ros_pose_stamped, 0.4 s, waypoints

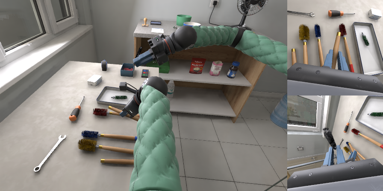R 814 -274 305, 83 31 -47, -28 -50 -82, 11. L 841 -170 118, 58 -19 -79, -23 -97 6, 16. Camera 680 308 577, 14 -79 -59, -98 -20 4
right_pose: {position: {x: 0.8141, y: -0.2743, z: 0.3046}, orientation: {x: -0.783, y: 0.349, z: -0.369, w: 0.361}}
right_gripper: {position: 0.0109}
left_pose: {position: {x: 0.8414, y: -0.1699, z: 0.1181}, orientation: {x: 0.941, y: -0.102, z: 0.317, w: 0.066}}
left_gripper: {position: 0.0162}

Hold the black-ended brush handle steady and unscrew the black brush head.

right_pose: {position: {x: 0.8145, y: -0.2743, z: 0.3058}, orientation: {x: -0.783, y: 0.349, z: -0.369, w: 0.361}}
right_gripper: {position: 0.0000}
left_pose: {position: {x: 0.8419, y: -0.1867, z: 0.0474}, orientation: {x: 0.957, y: -0.012, z: 0.291, w: 0.002}}
left_gripper: {position: 0.0002}
